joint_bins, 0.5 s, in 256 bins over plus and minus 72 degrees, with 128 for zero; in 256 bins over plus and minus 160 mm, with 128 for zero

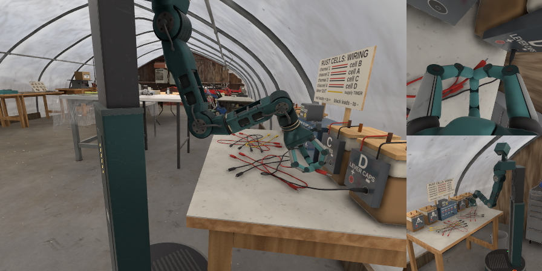R joints 51 14 103 22 -88 82, 388 -388 67, 10 -61 -79, -78 -54 31, 1, tips 0 -10 136, 6 3 134, -9 5 135. Torso joints 672. Base. Camera -233 -694 327, 52 81 -25, 84 -53 2

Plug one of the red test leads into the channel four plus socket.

104 115 153 125 115 127 0 128 131 127 124 126 126 131 125 126 128 128 128 128
